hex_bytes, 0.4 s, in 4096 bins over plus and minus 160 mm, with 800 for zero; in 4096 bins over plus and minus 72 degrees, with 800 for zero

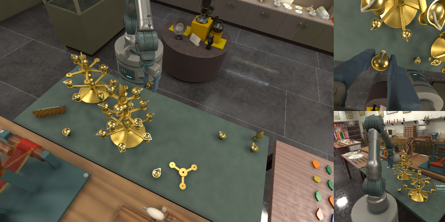R -42 665 640, -1 100 1, -85 -2 53, 36. Base. Camera 878, 7 81 59, 100 -9 0

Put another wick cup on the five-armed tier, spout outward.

A61C756C3800800892A22800800800
